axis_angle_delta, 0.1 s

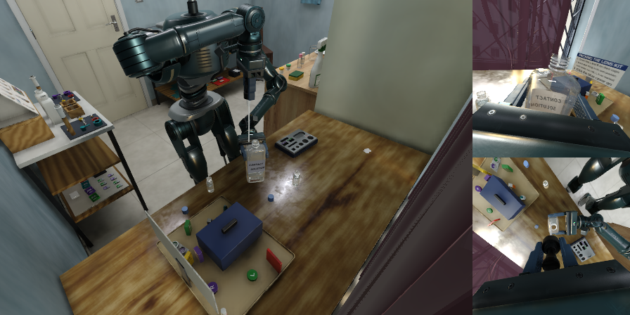R 404 -129 407, -1 -2 -100, -84 54 0, 31. L 420 -113 148, 75 -66 0, -66 -75 -1, 75. Base. Camera 854 -678 744, -53 55 -65, 75 66 -5

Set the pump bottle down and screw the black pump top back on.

right position: 0.8 2.4 0.0; rotation: 0.30 -0.95 0.00 0.7; gripper: 2.6
left position: 0.0 0.0 -1.1; gripper: 7.0
base: 0.0 0.0 0.0
